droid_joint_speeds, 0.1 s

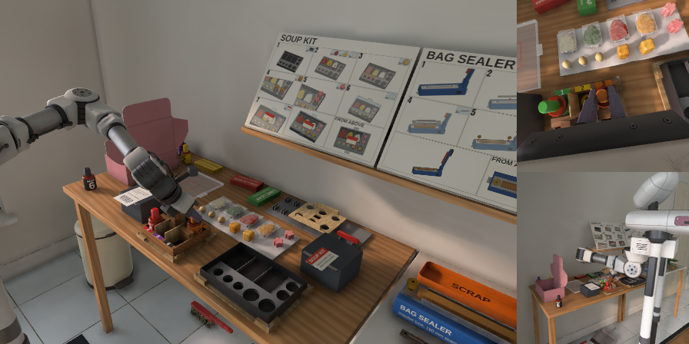R joints -3 95 104 127 130 83 74, 552 -378 81, 52 -25 -82, -42 -91 1, 20. Torso joints 632. Base. Camera -241 -779 660, 87 23 -44, 28 -96 3

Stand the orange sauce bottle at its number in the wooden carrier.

[0.00, 0.00, 0.00, 0.00, 0.00, 0.00, 0.00, 0.72, 0.000, 0.000, 0.000, 0.00]
